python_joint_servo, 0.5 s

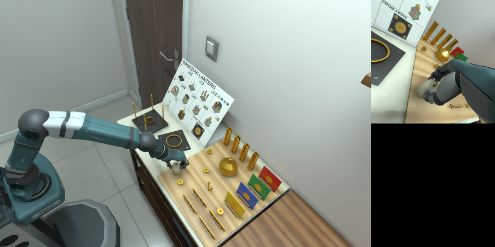R joints 35 25 91 26 0, 580 -350 64, 0 0 -100, 81 -58 0, 31, tips 15 24 124, 24 69 125, 6 70 125. Torso joints 474. Base. Camera 230 -778 943, 46 50 -73, 75 -66 3
arm.servo_j([0.617, 0.444, 1.593, 0.458, 0.003])
arm.gripper.move(0.031)
arm.move_thumb(0.015, 0.024, 0.124)
arm.move_index(0.024, 0.069, 0.125)
arm.move_middle(0.006, 0.070, 0.125)
torso.move(0.474)
base.move(0.000, 0.000, 0.000)

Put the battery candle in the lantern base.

arm.gripper.move(0.017)
arm.move_thumb(0.016, 0.035, 0.121)
arm.move_index(0.023, 0.064, 0.124)
arm.move_middle(0.006, 0.064, 0.124)
torso.move(0.510)
